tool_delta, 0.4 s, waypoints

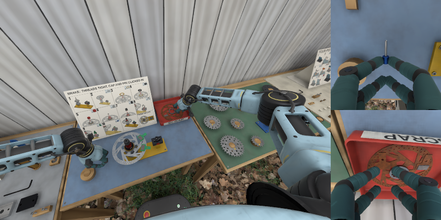R 96 578 511, -19 91 37, -91 -2 -41, 18, tips 19 -17 131, 19 17 131, -19 17 131, -19 -17 131. L -311 589 181, 0 100 0, 95 0 32, 5, tips 19 10 132, 19 -11 131, -19 -5 130, -19 5 130. Base. Camera 1403, 0 76 65, 100 0 0

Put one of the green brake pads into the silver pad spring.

R509593444452525496500t500500499i500500500m500500500r500500500 L500500500500500500495t500484493i499525487m500519489r500482489 B500500500
